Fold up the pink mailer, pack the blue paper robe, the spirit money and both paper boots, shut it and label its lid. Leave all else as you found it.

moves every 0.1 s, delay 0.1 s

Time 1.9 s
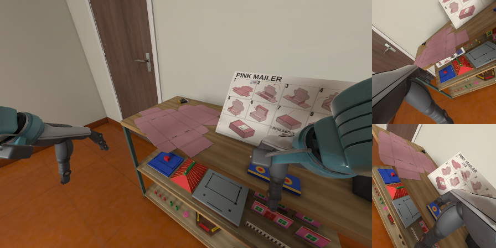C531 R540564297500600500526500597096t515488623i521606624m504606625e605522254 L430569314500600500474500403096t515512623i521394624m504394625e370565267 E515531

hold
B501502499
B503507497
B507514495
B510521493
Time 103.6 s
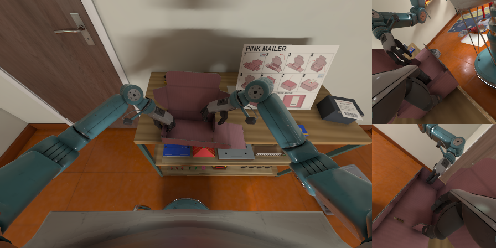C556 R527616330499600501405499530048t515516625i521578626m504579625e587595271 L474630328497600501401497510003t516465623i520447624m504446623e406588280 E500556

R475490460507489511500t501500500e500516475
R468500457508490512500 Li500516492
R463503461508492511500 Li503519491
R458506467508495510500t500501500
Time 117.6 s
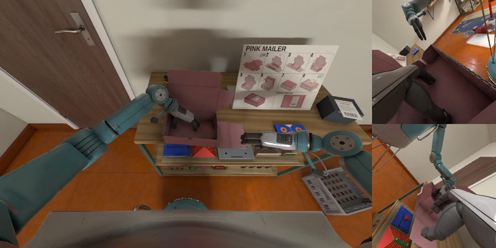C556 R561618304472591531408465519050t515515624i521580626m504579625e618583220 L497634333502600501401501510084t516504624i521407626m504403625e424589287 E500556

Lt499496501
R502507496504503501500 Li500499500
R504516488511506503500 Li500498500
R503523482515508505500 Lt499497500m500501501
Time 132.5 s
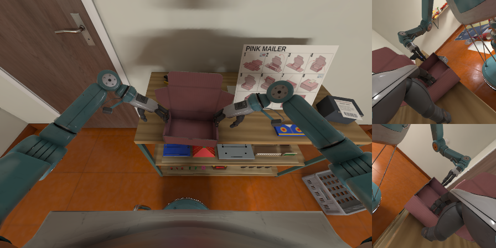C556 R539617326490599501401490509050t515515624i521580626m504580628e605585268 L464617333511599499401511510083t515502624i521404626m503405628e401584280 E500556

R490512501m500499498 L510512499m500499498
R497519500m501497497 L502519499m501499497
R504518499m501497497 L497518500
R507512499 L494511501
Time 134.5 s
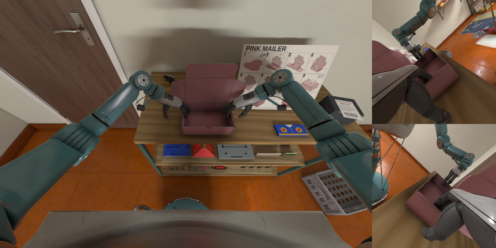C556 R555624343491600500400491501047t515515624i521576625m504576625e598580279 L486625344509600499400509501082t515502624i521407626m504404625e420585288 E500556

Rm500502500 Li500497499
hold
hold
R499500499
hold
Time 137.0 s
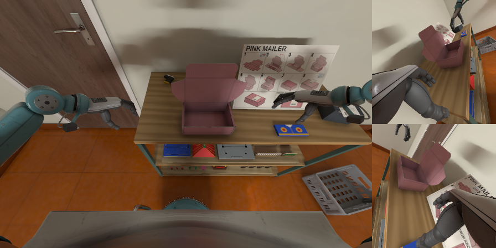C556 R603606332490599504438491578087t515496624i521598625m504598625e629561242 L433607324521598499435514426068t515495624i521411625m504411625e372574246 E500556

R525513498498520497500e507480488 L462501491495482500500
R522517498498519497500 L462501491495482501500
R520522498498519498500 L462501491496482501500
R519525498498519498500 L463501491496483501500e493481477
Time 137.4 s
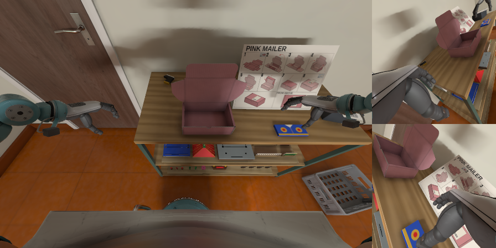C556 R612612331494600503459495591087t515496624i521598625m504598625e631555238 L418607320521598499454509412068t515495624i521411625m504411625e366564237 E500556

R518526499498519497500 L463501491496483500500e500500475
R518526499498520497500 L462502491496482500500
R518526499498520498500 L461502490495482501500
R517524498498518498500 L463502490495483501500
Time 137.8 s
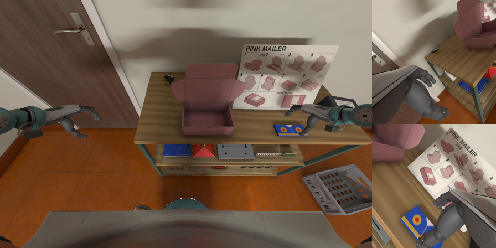C556 R620623330498600501487499599087t515496624i521598625m504598625e631555237 L403607317522598499478504403068t515495624i521411625m504411625e365562226 E500556

R511515499499511498500 L477502494497489501500
R504506500500504499500 L491501497
hold
hold
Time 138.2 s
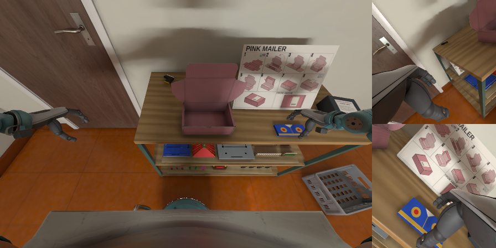C556 R624628330500600500500500600087t515496624i521598625m504598625e630559237 L394608315521598498491500400068t515495624i521411625m504411625e367566221 E500556

hold
R499506500t500507500i500494500m500494500
R499513500t500512500i500488500m500488500
R499516500t500512500i500488500m500487500
R500515500t500512500i500488500m500488500
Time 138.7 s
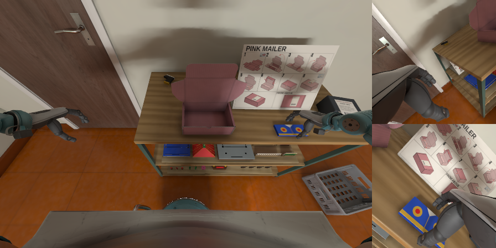C556 R624631330500600500500500600074t515502624i521591625m504592625e629561237 L394608314521598498491500400068t515495624i521411625m504411625e367566221 E500556

R500509500t500502500i500497500m500496500
Rt500505500i500497500
R500502499t500511500i500494500m500498500
Rt501517498i499490499m500496499
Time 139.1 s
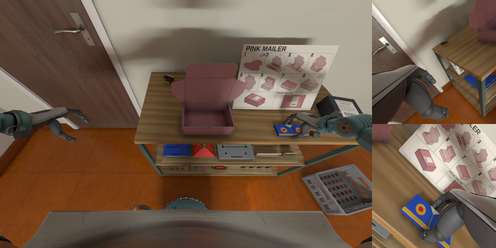C556 R624634330500600500500500600059t515509624i521583625m504583625e628564237 L394608314521598498491500400068t515495624i521411625m504411625e367566221 E500556

hold
Rt501517498i500489499m500494499
Ri500489499
R499493500
R497480501
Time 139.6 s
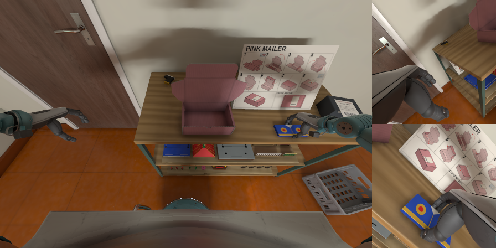C556 R624634330500600500500500600055t515512624i521581625m504582625e628564237 L394608315521598498491500400068t515495624i521411625m504411625e367566221 E500556

R489467502
R476462503
R465464503
R459467505
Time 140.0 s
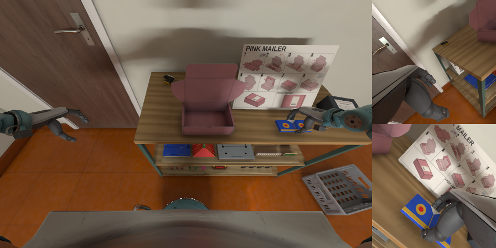C556 R619623330500600500500500600055t515512624i521581625m504582625e630557237 L394608314521598498491500400068t515495624i521411625m504411625e367566221 E500556

R454474505
R450484505
R447492506
R445496507
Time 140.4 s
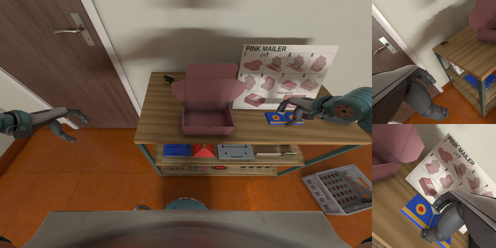C556 R597612333500600500501500600055t515512624i521581625m504582625e627566243 L394608314521598498491500400068t515495624i521411625m504411625e367566221 E500556

R444499507
R443500506
R443500506
R443500506
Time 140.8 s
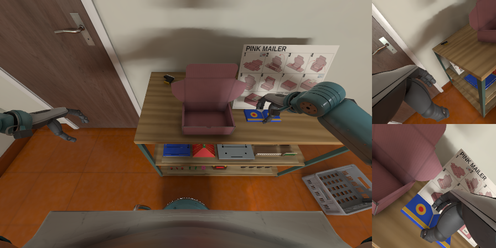C556 R573611335500600500500500600055t515512624i521581625m504582625e615580256 L394608314521598498491500400068t515495624i521411625m504411625e367566221 E500556

R444500506
R444500506
R444500506
R443500506
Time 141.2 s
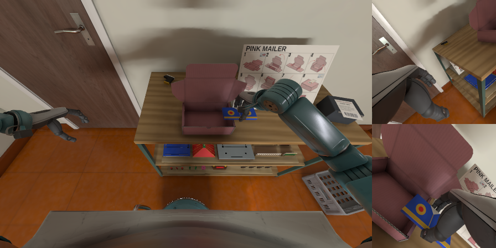C556 R552611338500600500500500600055t515512624i521581625m504582625e603587267 L394608314521598498491500400068t515495624i521411625m504411625e367566221 E500556

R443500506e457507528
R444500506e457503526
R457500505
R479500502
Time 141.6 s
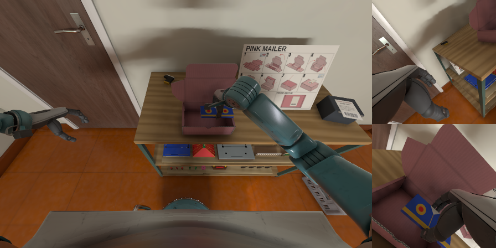C556 R528611340500600500500500600055t515512624i521581625m504582625e584590278 L394608314521598498491500400068t515495624i521411625m504411625e367566221 E500556

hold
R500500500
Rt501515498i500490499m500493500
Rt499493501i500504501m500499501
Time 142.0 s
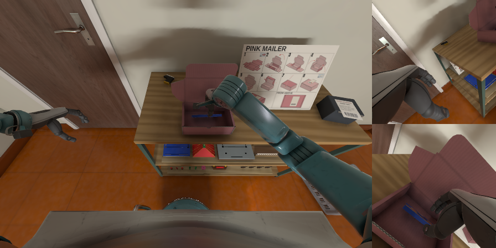C556 R522611341500600500500500600033t516526623i521571624m504577624e580591281 L394608314521598498491500400068t515495624i521411625m504411625e367566221 E500556

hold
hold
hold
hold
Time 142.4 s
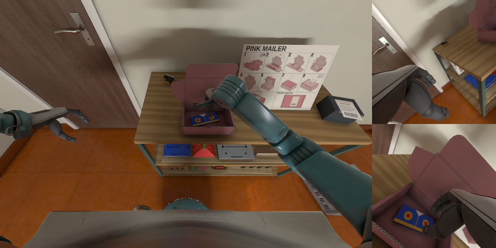C556 R522611341500600500500500600042t515519624i521576625m504576625e580591281 L394608314521598498491500400068t515495624i521411625m504411625e367566221 E500556

hold
R495505503500493500500t500497500i500502500m500502500
R489511506500486500500t500492500i500508500m500508500
R488514508500485500500t500487500i500513500m500513500
R489516507500486500500t501489500i500511500
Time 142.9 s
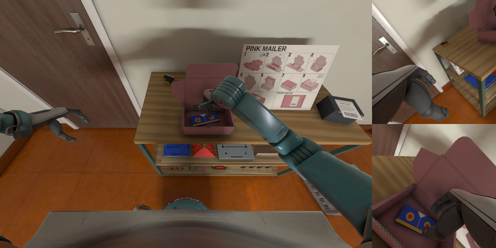C556 R520613342500600500490500600049t515515624i521579625m504579625e580591281 L394608314521598498491500400068t515495624i521411625m504411625e367566221 E500556

R492522505500490500500
R495528503500494501500
R497531501500497501500m500501500
R499531500t500499500
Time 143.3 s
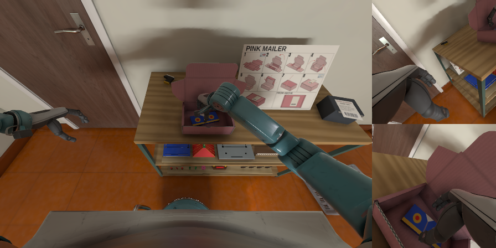C556 R516622345500600500475500597070t515505624i521589626m504589625e580592279 L394608314521598498491500400068t515495624i521411625m504411625e367566221 E500556

R500526500
R500519500
R500510500
hold
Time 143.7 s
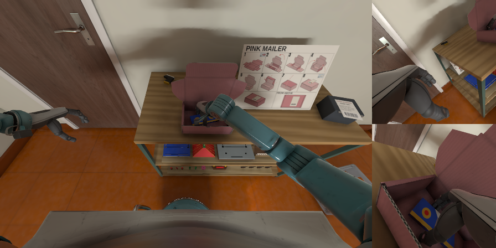C556 R516634345500600500474500597071t515504624i521590625m504590625e579595276 L394608314521598498491500400068t515495624i521411625m504411625e367566221 E500556

hold
Rt500507500i500495500m500494500
Rt500513500i500489500m500489500
Rt500513500i500489500m500488500
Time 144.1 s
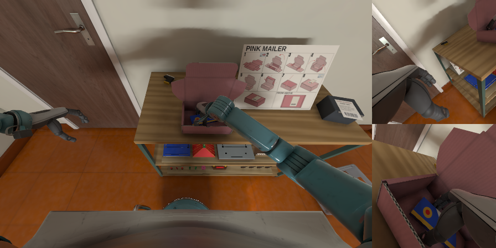C556 R516634345500600501475499597069t515505624i521589625m504589625e579595275 L394608314521598498491500400068t515495624i521411625m504411625e367566221 E500556

Rt500505500i500498500m500499500
Rt500513500i500495500m500499500
Rt501521498i500490499m500497499
Rt501523497i500488499m500494499
Rt501523496i500486498m500492499
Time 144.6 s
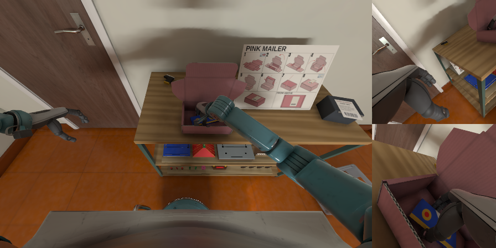C556 R516634345500600500474500597055t515512625i521582626m504583625e579595276 L394608314521598498491500400068t515495624i521411625m504411625e367566221 E500556

Rm500491499
hold
Ri499486498
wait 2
R501498500500502500500
R501494499500505500500
R501494498500509500500
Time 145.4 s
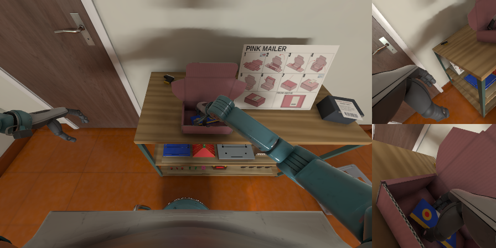C556 R516633344500600500478500597054t515512624i521581625m504582625e579596275 L394608314521598498491500400068t515495624i521411625m504411625e367566221 E500556

R502497497500512500500 L500500500
R502500497500513500500
R502500498500512500500
R501503498500509499500
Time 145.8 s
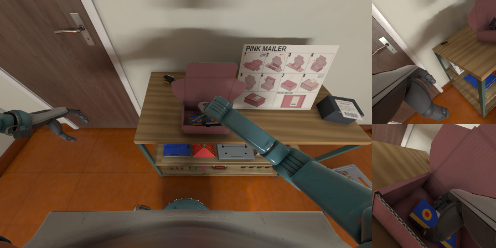C556 R517632343499600500493500600054t515512624i521581625m504582625e577597275 L394608314521598498491500400068t515495624i521411625m504411625e367566221 E500556

R501506499500505499500
R500506499500502500500e500500500
R500502500500501500500
hold
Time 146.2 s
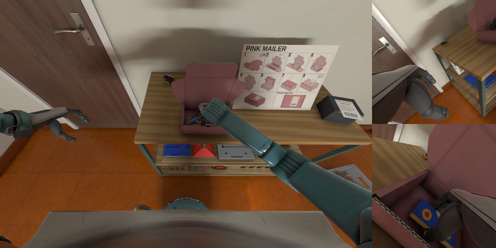C556 R517634343500600500500500600054t515512624i521581625m504582625e575598274 L394608315521598498491500400068t515495624i521411625m504411625e367566221 E500556

hold
Rt501511499i500493499m500496499
Rt501500500i500500501m500499500
Rt500499500i500501500m500501500
Rt500499500i500502500m500502500
Rt500499500i500503500m500503500
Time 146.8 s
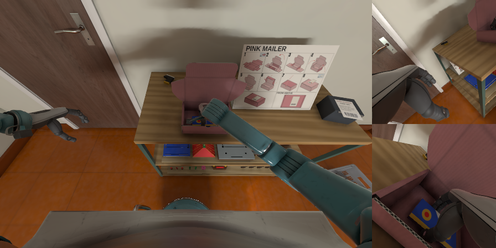C556 R517634343500600500500500600058t515510624i521582626m504583625e575598274 L394608315521598498491500400068t515495624i521411625m504411625e367566221 E500556

R500501500t500498500i500503500m500503500
Rt500493500i500508500m500508500
Rt500494500i500509500m500508500
Rt500496500i500508499m500508500
Rt500499500i500502499
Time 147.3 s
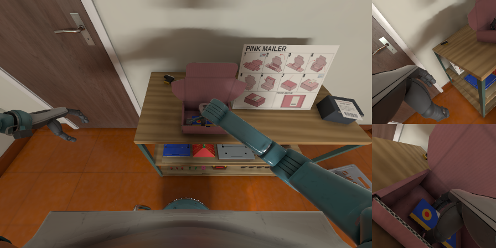C556 R517634343500600500500500600070t515504624i521590626m504589625e575598274 L394608314521598498491500400068t515495624i521411625m504411625e367566221 E500556

Ri500498500
hold
R500489501m501502501
R499469501500501500500m501501501
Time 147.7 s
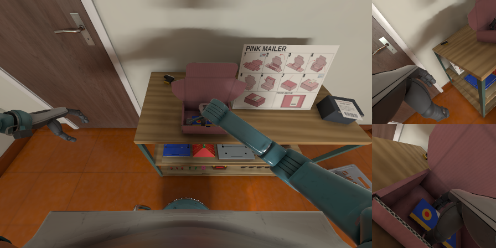C556 R517633343500600500500500600074t515503624i521591625m504593625e575598274 L394608314521598498491500400068t515495624i521411625m504411625e367566221 E500556

R500454499m500497500
R501450495500501500500m500496500
R509456489499502501500
R522465482499502502500m500498500e519493501
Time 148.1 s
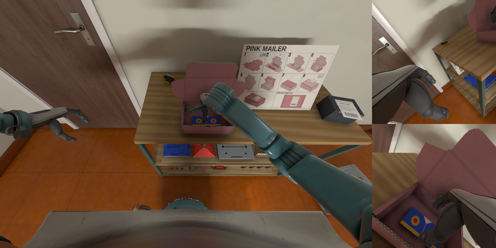C556 R519613341499600500502500600072t515503624i521590625m504591626e575594279 L395608314521598498491500400068t515495624i521411625m504411625e367566221 E500556

R537475481500503503500e532495491
R549483486500504504500
R555488491500505505500
R557489493500506505500
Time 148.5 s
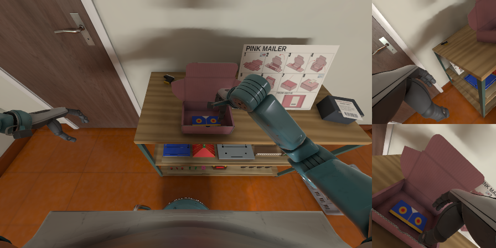C556 R534605335494600501507499600072t515503624i521590625m504590625e586592275 L394608314521598498491500400068t515495624i521411625m504411625e367566221 E500556

R557489493501506505500
R557490493501506505500
R557490493500506505500
R556489493500506505500
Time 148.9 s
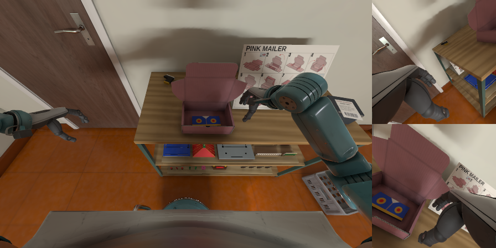C556 R558600332486599503515499599072t515503624i521590625m504590625e604589262 L394608314521598498491500400068t515495624i521411625m504411625e367566221 E500556

R555490491500504504500
R554492487500503502500
R551495482500501499500
R546498476500497495500
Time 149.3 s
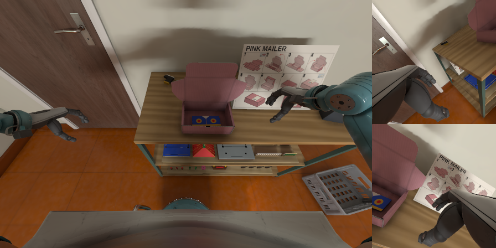C556 R584596326482598504521500598072t515503624i521590625m504590625e620579242 L394608314521598498491500400068t515495624i521411625m504411625e367566221 E500556

R542501470500494492500
R540503464499491489500
R538505461498490487500
R537507459498490487500
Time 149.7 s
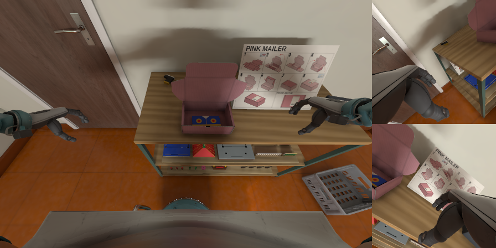C556 R599597314494600503510498599072t515503624i521590625m504590625e623576227 L394608314521598498491500400068t515495624i521411625m504411625e367566221 E500556

R535507457498490488500
R533506455498490489500
R530505453498492492500
R527504450499493495500
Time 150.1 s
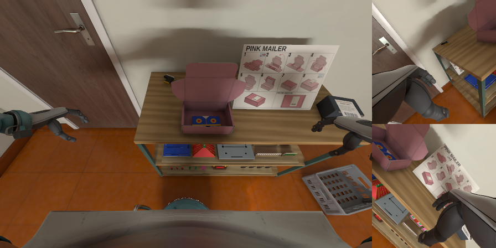C556 R614599295510600502495499600072t515503624i521590625m504590625e617581208 L394608314521598498491500400068t515495624i521411625m504411625e367566221 E500556

R523503448499494498500
R521502446499495500500
R520501446499496501500
R519501445499496501500
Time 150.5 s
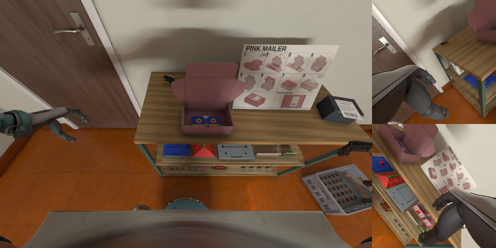C556 R624600273512599503487499599072t515503624i521590625m504590625e605583190 L394608314521598498491500400068t515495624i521411625m504411625e367566221 E500556

R519502445498496501500
R519502445498496502500
R514502458499497502500
R506502479
